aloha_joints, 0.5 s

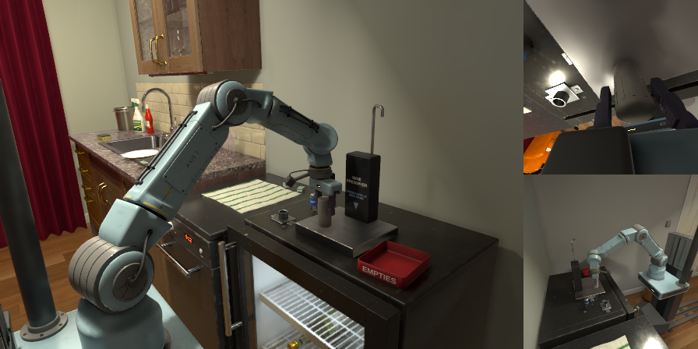R joints -16 44 -15 77 -9 71 -10, 660 74 85, 0 -1 -100, -17 -98 1, 51. Torso joints 504. Base. Camera -49 -628 474, 56 78 -28, 80 -59 -4
[-0.271, 0.764, -0.256, 1.343, -0.153, 1.247, -0.183, 0.71, 0.504, 0.000, 0.000, 0.000]

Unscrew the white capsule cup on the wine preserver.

[-0.388, 0.860, -0.577, 1.250, 0.073, 1.371, 0.717, 0.71, 0.503, 0.000, 0.000, 0.000]
